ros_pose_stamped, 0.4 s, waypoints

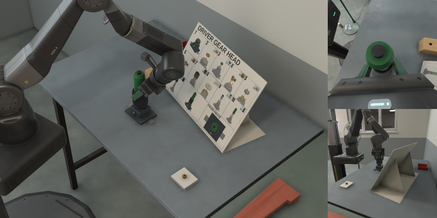R 445 -247 891, -2 62 -78, 100 4 0, 58. Base. Camera -606 -1080 2022, 61 42 -67, 57 -82 0
pose: {position: {x: 0.4449, y: -0.2474, z: 0.8907}, orientation: {x: -0.654, y: -0.681, z: -0.228, w: 0.237}}
gripper: {position: 0.0578}
base: {forward: 0.0000, left: 0.0000, turn_left: 0.000}

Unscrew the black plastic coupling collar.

pose: {position: {x: 0.4452, y: -0.2453, z: 0.8910}, orientation: {x: -0.421, y: -0.845, z: -0.148, w: 0.295}}
gripper: {position: 0.0480}
